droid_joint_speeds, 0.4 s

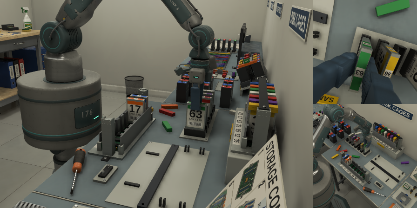R joints -11 39 98 0 42 -4, 594 110 966, 0 0 -100, -26 96 0, 14. Torso joints 251. Base. Camera 1017 -831 1343, -50 79 -34, 84 54 2

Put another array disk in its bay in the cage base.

[0.02, -0.39, 0.37, 0.00, 0.03, -0.02, 1.00, 0.000, 0.000, 0.000, 0.000]
